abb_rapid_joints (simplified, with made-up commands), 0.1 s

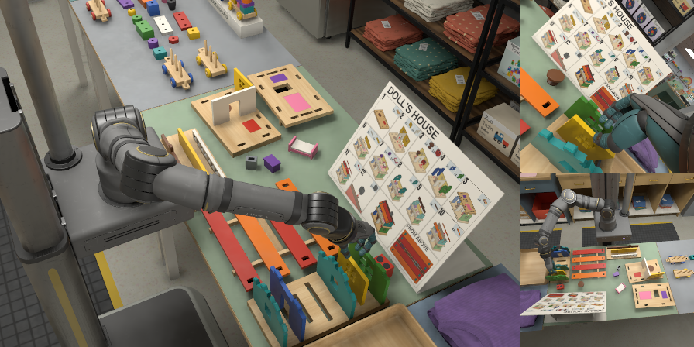R joints 99 67 69 80 -39 43 -39, 418 -396 138, 0 1 -100, 100 0 0, 17, tips 13 24 104, 20 54 105, 5 54 106. Torso joints 579. Base. Camera -93 -981 1103, 32 64 -70, 90 -45 0
MoveAbsJ [98.7,66.7,68.7,80.4,-39.0,43.3,-39.1], v10, fine, tool0;
g_MoveTo 17.3;
Set_thumb [12.8,24.4,104.1];
Set_index [20.2,54.2,105.3];
Set_middle [5.5,54.5,105.7];
Set_torso [578.7];
Set_base [0.0,0.0,0.0];

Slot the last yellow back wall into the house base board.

MoveAbsJ [98.0,68.0,68.1,78.3,-39.2,43.5,-40.4], v100, fine, tool0;
g_MoveTo 17.5;
Set_thumb [12.8,24.3,104.1];
Set_index [20.2,54.3,105.3];
Set_base [-0.1,0.0,0.0];
